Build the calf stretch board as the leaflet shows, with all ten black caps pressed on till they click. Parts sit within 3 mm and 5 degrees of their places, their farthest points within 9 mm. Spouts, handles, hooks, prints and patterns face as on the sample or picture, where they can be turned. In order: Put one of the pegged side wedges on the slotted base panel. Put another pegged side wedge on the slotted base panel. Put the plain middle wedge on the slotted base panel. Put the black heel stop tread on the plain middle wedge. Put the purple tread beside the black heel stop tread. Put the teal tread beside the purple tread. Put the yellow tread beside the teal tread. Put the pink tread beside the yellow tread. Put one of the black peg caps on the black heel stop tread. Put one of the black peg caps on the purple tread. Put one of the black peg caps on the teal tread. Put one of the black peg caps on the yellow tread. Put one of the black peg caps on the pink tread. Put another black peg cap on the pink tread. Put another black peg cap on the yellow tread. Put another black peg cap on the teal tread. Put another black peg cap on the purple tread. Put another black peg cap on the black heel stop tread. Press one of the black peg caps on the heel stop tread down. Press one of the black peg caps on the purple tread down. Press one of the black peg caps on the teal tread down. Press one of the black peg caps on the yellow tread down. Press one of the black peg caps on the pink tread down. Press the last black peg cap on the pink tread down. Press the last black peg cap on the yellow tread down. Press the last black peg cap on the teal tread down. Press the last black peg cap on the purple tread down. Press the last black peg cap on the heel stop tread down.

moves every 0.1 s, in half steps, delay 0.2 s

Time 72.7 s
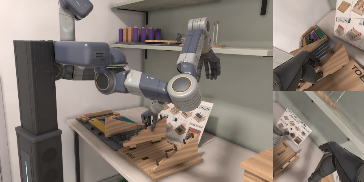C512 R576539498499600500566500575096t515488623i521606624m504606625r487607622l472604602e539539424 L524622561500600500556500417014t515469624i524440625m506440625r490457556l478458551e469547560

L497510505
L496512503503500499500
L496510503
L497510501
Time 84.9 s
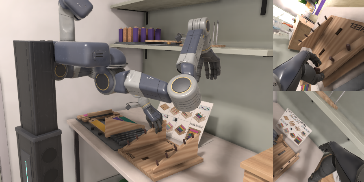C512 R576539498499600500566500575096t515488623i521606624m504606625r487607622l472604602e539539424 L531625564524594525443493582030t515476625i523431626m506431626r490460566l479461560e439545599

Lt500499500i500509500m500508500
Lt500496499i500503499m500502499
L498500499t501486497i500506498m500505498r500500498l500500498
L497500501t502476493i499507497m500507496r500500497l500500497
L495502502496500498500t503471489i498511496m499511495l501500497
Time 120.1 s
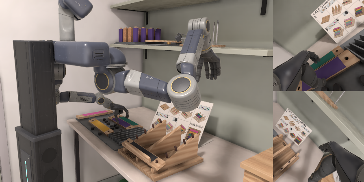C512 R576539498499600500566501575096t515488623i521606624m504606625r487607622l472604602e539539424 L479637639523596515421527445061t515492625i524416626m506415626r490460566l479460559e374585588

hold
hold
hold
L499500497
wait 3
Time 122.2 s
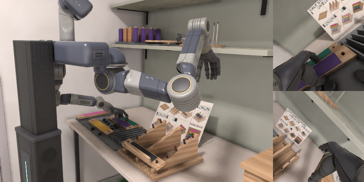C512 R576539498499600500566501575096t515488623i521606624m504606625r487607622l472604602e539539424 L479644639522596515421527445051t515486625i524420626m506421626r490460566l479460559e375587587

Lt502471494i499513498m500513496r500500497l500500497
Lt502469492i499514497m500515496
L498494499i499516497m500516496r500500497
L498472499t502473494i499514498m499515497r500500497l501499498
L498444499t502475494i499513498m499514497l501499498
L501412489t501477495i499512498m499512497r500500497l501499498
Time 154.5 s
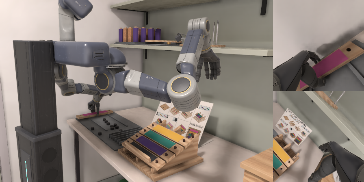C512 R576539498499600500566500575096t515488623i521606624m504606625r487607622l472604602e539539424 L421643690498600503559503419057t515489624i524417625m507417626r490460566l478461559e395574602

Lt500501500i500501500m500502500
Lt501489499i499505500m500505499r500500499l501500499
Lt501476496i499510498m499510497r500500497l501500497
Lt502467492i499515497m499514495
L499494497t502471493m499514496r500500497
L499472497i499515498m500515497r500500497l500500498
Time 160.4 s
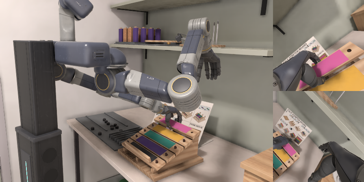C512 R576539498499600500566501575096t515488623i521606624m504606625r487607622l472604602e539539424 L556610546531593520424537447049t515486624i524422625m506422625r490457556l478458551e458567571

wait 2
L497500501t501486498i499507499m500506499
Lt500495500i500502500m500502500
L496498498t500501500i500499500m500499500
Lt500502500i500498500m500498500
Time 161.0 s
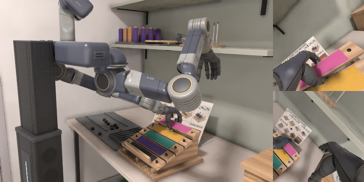C512 R576539498499600500566500575096t515488623i521606624m504606625r487607622l472604602e539539424 L556611546531593520424537447049t515486624i524422625m506422625r490457556l478458551e458568571

L496496498t500503500i500497500m500497500
Lt500505500i500496500m500496500
L496494500t500506500i500495500m500496500r500500503l500501501
L493490501500498500500t500502500i500497500r500501504l501502505
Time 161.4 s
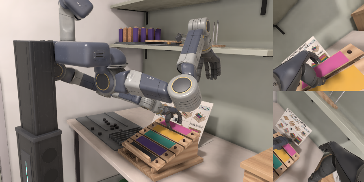C512 R576539498499600500566501575096t515488623i521606624m504606625r487607622l472604602e539539424 L556611546531593520424537447053t515487624i524420626m506420626r490457556l478458551e458568571

L478482502499496502500r500502507l500501504
L460476508497494501500r500501504l500501503e488494523
L430484526495490504500r500500504l500500502e472502542
L402498541495484509500r500500502e453516550
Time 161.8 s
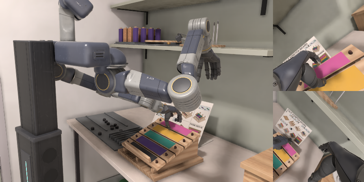C512 R576539498499600500566501575096t515488623i521606624m504606625r487607622l472604602e539539424 L554609546530593520424536446061t515492624i524416626m506416626r490459560l479460555e457567572

L388508550494480508500r500500502l500500502e442526551
L384512554494478508500r500500502e436526548
L381516555493478510500l500500502e428528546
L381516555492480511500r500501501e421528542
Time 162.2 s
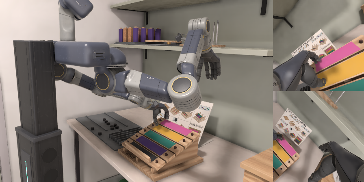C512 R576539498499600500566500575096t515488623i521606624m504606625r487607622l472604602e539539424 L536607553524595520429531436061t515491624i524416626m506416626r490459564l478460557e448570582

L383516556491480509500r500501501e414526539
L383518556491478509500e408524533
L382520558491478509500l501501501e402522528
L382520558491478509500e396518522
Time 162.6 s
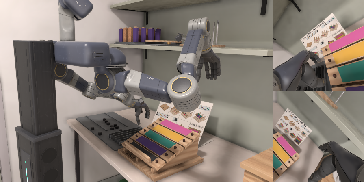C512 R576539498499600500566500575096t515488623i521606624m504606625r487607622l472604602e539539424 L510611565516597517438523425061t515491624i524416626m506416626r490460566l478460559e430576592

L384522557491478509500e388514516
L384524557491478509500e382506510
L383526556490480506500e372498503
L383530556490480506500e368490494
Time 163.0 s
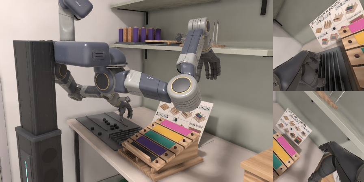C512 R576539498499600500566500575096t515488623i521606624m504606625r487607622l472604602e539539424 L485615577508599512451514414061t515491624i524416626m506416626r490460566l479461560e407580597

L387536556490480506500e369480483
L392544552490480506500e376472474
L407558544491482504500e397476469
L428568534494486503500e425484470
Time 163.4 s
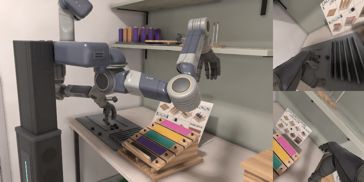C512 R576539498499600500566500575096t515488623i521606624m504606625r487607622l472604602e539539424 L460622589503600505464506407061t515491624i524416626m506416626r490460566l479461560e378578596

L460564520
L486550506
L498528499
hold
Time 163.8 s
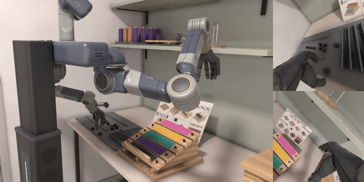C512 R576539498499600500566500575096t515488623i521606624m504606625r487607622l472604602e539539424 L445635597500600500473500404061t515491624i524416626m506416626r490460566l479461560e361574590

L498500499
hold
L497502501t500496500i500504500m500505500
L498518499t500488500i500512500m500512500
L499532497500498500500i500512500m500512500
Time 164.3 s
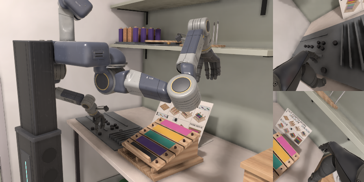C512 R576539498499600500566500575096t515488623i521606624m504606625r487607622l472604602e539539424 L445639597500600500473500404061t515491624i524416626m506416626r490460566l479461560e361576589

L499530497t500490500i500505500m500506500
L498518499t500497500i500504500m500504500
L498508499t500497500
Li500504499m500503499
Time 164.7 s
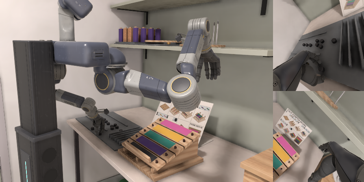C512 R576539498499600500566501575096t515488623i521606624m504606625r487607622l472604602e539539424 L445644596500600500474500404038t515480625i524427626m506427626r490460566l479461560e362578588

Lt501492499i499505499m500505499r500499498l500499498
Lt500499500i500501500m500500499r500499500l500499500
Li500499500m500499500l500500501
Lr500500501l500501501
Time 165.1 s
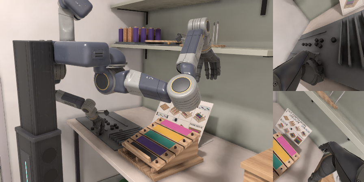C512 R576539498499600500566500575096t515488623i521606624m504606625r487607622l472604602e539539424 L445646596500600500474500404030t515476624i524431625m506431625r490460566l479461559e362578588

Li500499500
L499500497
hold
hold
hold
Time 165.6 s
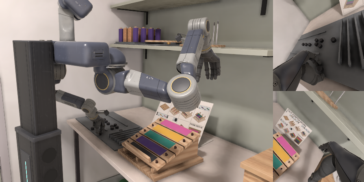C512 R576539498499600500566500575096t515488623i521606624m504606625r487607622l472604602e539539424 L445646596500600500474500404032t515477625i524430625m506430625r490459566l479461560e362578588

L498498499t500494500i500508500m500504500
L498496499i500509500
L497498501t500494500i500505500m500504500
Lt500495500i500503500m500504500
L498500499i500502500m500504500
L498492499t500499500i500501500m500499500
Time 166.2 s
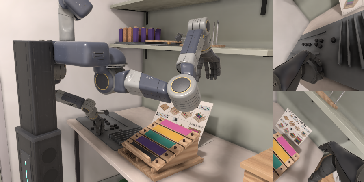C512 R576539498499600500566500575096t515488623i521606624m504606625r487607622l472604602e539539424 L445645596500600500474500404021t515471625i524437625m506434625r490459566l479461560e362578588

L498470499t501489496i499505498m500504498r500500499l500499499
L500446496500502500500t502480493i498509497m499508497r500500497l501500497e498482512
L514424478499514502500t502480493i498510497m499509497l501499497e509474525
L529410457500528504500t502482494r500500497e529476535
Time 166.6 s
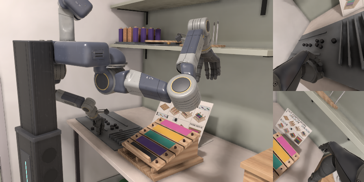C512 R576539498499600500566501575096t515488623i521606624m504606625r487607622l472604602e539539424 L445643596500600500474500404018t515469625i524438625m506435625r490459566l478461560e362578588

L549422428502544505500r500500497l501500498e557486541
L563444405503558508500t501483495l500500498e585496545
L572462393504564509500t501484495r500500497l500500498e607504540
L575474390505568507500i499508497r500500497l500500498e619506531
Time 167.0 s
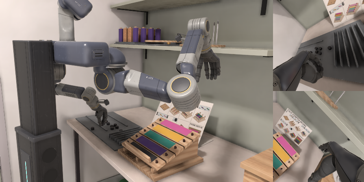C512 R576539498499600500566500575096t515488623i521606624m504606625r487607622l472604602e539539424 L451626587497600501455500411015t515468624i524438625m506436625r490459562l479460556e368573595

L575482388505568507500t501485495m500507497l500499498e627504521
L574488390506568505500t501486496i499507498r500499497l500499498e630500507
L573492387507570504500t501487496l500499498e627496494
L573494387507570504500e624490484
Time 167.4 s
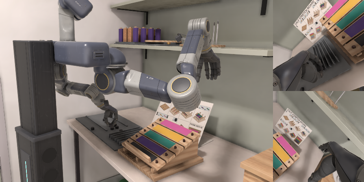C512 R576539498499600500566501575096t515488623i521606624m504606625r487607622l472604602e539539424 L468619564493599507418498443015t515468624i524439625m506436625r491460559l479460553e394574602

L573494387508570502500m500506498r499499499l500499499e619484474
L574496390509570500500e612478468
L574496390510570498500t501488496r499499499e605472463
L574496390508570497500r500499499e597468456
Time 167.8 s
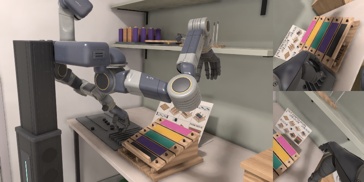C512 R576539498499600500566500575096t515488623i521606624m504606625r487607622l472604602e539539424 L484618540495598517400496492016t515468624i524439625m506436625r490458557l478459552e422572598

L572498389508568497500i499506498e591466451
L573498391507568495500e582466446
L574502394507570495500e574466441
L574506397506570492500t501486496i499507498e565468437
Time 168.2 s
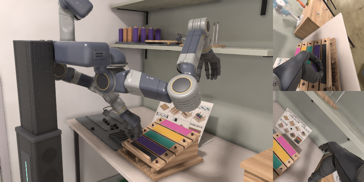C512 R576539498499600500566501575096t515488623i521606624m504606625r487607622l472604602e539539424 L499617519504597524407495537016t515468624i524439625m506436625r490458556l478458551e445565588

L574516406505566491500e556476432
L569526421504556493500e545486436
L550536456501536494500m500507497e527500453
L530538491500516496500e507514479
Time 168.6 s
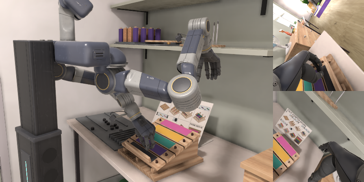C512 R576539498499600500566501575096t515488623i521606624m504606625r487607622l472604602e539539424 L517619493522595523442494582016t515468624i524439625m506436625r490457556l478458551e460558574

L512526506t501487496e498512495
hold
hold
L497500501
